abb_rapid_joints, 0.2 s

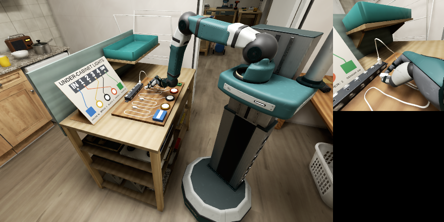R joints 80 75 95 -54 64, 205 -634 66, 63 -51 -58, -59 -80 6, 1, tips 15 36 124, 16 60 126, 7 44 65. Torso joints 822. Base. Camera 696 269 644, -46 -63 -62, -80 60 -2
MoveAbsJ [80.4,74.5,95.0,-54.3,63.9], vmax, fine, tool0;
g_MoveTo 1.0;
Set_thumb [15.4,36.0,124.4];
Set_index [16.1,59.6,125.9];
Set_middle [6.8,44.3,64.7];
Set_torso [821.9];
Set_base [0.0,0.0,0.0];

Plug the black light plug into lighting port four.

MoveAbsJ [80.2,70.6,96.2,-49.8,55.1], vmax, fine, tool0;
g_MoveTo 0.0;
Set_thumb [15.7,42.9,122.4];
Set_index [17.2,51.9,123.3];
Set_middle [6.7,44.3,65.3];
Set_base [0.1,0.0,0.0];
